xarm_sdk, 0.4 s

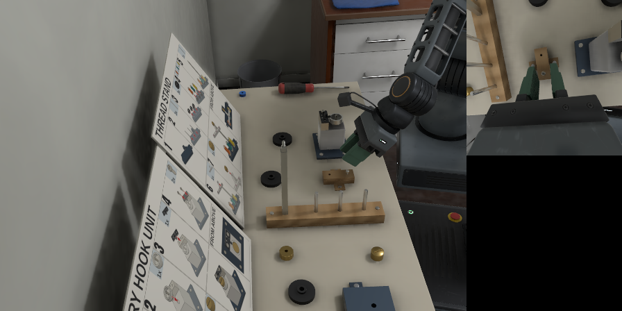R 303 344 71, 60 16 -79, 24 -97 -2, 23. Base. Camera 289 1244 807, 24 -74 -63, -97 -24 -8
arm.set_servo_cartesian([302.5, 343.9, 70.8, -178.9, -38.2, 12.9])
arm.set_gripper_position(208)
base.move(0.0, 0.0, 0.0)

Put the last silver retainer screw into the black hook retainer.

arm.set_servo_cartesian([311.3, 349.8, 57.4, -178.8, -38.2, 12.9])
